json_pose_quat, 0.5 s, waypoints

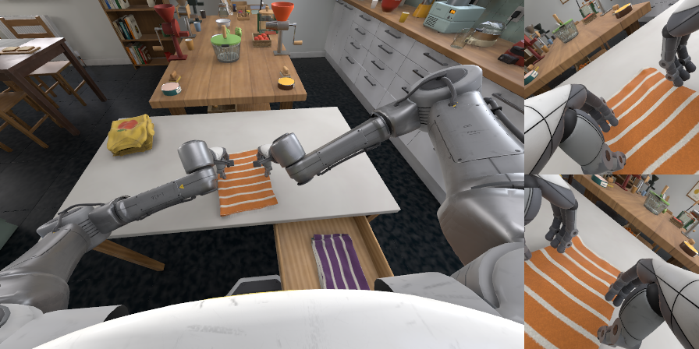R 567 -52 866, -2 7 -100, 98 21 0, 40, tips 14 23 134, 25 79 136, 7 79 135, -11 80 132. L 573 103 865, 1 -9 -100, -100 6 -1, 40, tips 14 -23 134, 25 -79 135, 6 -79 136, -12 -80 132. Base. Camera 129 -6 1412, 60 -5 -80, -9 -100 0
{"right": {"position": [0.567, -0.052, 0.866], "rotation": [0.028, -0.628, -0.777, -0.022], "gripper": 0.040, "thumb": [0.014, 0.023, 0.134], "index": [0.025, 0.079, 0.136], "middle": [0.007, 0.079, 0.135], "ring": [-0.011, 0.080, 0.132]}, "left": {"position": [0.573, 0.103, 0.865], "rotation": [0.028, 0.684, -0.728, 0.034], "gripper": 0.040, "thumb": [0.014, -0.023, 0.134], "index": [0.025, -0.079, 0.135], "middle": [0.006, -0.079, 0.136], "ring": [-0.012, -0.080, 0.132]}, "base": [0.000, 0.000, 0.000]}

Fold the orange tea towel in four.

{"right": {"position": [0.585, -0.029, 0.855], "rotation": [0.030, -0.613, -0.789, -0.029], "gripper": 0.039, "ring": [-0.011, 0.080, 0.131]}, "left": {"position": [0.566, 0.108, 0.856], "rotation": [0.028, 0.709, -0.703, 0.035], "index": [0.025, -0.078, 0.135], "middle": [0.006, -0.078, 0.136], "ring": [-0.012, -0.079, 0.132]}}
